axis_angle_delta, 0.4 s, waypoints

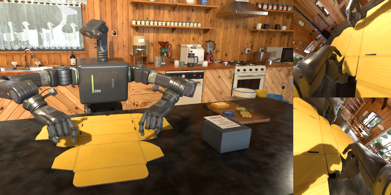R 584 -193 19, 16 19 -97, 63 74 24, 43, tips 13 6 118, 15 85 119, 6 43 75, -10 40 66, -21 39 59. L 613 109 19, 12 -22 -97, -47 85 -25, 44, tips 13 -6 118, 15 -86 119, 6 -43 75, -10 -40 66, -21 -39 59. Base. Camera 1272 -116 353, -92 29 -27, 30 95 1

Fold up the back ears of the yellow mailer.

right position: 5.5 4.3 -0.1; rotation: 0.16 -0.15 0.98 5.0; gripper: 2.7; thumb: 0.7 0.8 -0.2; index: 0.0 0.0 0.0; middle: 0.0 0.0 0.0; ring: 0.0 0.0 0.0; little: 0.0 0.0 0.0
left position: 2.8 3.7 -0.2; rotation: -0.09 -0.01 1.00 5.6; gripper: 2.8; thumb: 0.7 -0.6 -0.2; middle: 0.0 0.0 0.0; ring: 0.0 0.0 0.0; little: 0.0 0.0 0.0
base: 0.0 0.0 0.0
